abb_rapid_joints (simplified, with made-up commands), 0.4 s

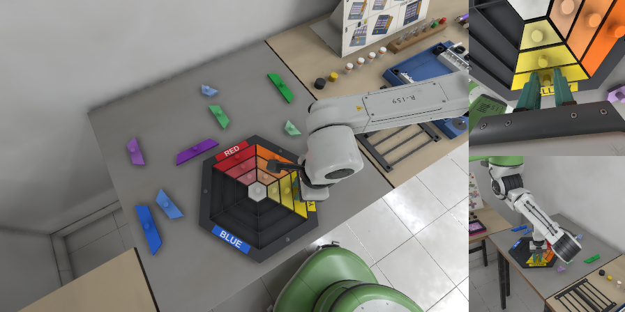R joints 99 71 -135 134 -136 76 5, 479 -79 30, 0 0 -100, 71 -71 0, 25. Torso joints 529. Base. Head -45 66. Camera 484 153 607, 29 -29 -91, -71 -71 0
MoveAbsJ [98.6,70.6,-134.7,134.0,-136.4,75.7,4.6], v10, fine, tool0;
g_MoveTo 24.7;
Set_torso [529.1];
Set_base [0.0,0.0,0.0];
Set_head [-45.0,66.0];

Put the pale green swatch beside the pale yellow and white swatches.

MoveAbsJ [98.5,71.7,-133.2,135.7,-134.8,76.7,5.0], v20, fine, tool0;
Set_base [0.2,-0.1,0.0];
